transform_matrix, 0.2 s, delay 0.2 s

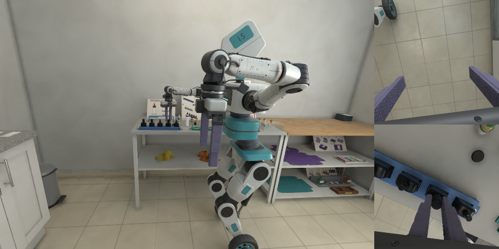R 511 -376 84, 0 0 -100, -95 -31 0, 20. L 385 600 245, 0 0 -100, 0 100 0, 128. Base. Camera 506 1082 469, -11 -96 -28, -99 10 4
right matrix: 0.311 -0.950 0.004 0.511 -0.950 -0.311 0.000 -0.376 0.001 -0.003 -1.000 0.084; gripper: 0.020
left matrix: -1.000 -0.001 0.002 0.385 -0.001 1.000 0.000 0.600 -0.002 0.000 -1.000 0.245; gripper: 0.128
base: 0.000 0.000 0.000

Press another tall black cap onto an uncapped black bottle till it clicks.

right matrix: 0.307 -0.952 0.001 0.511 -0.952 -0.307 -0.003 -0.377 0.003 0.000 -1.000 0.083; gripper: 0.036
left matrix: -1.000 0.000 0.000 0.386 0.000 1.000 0.000 0.600 0.000 0.000 -1.000 0.244
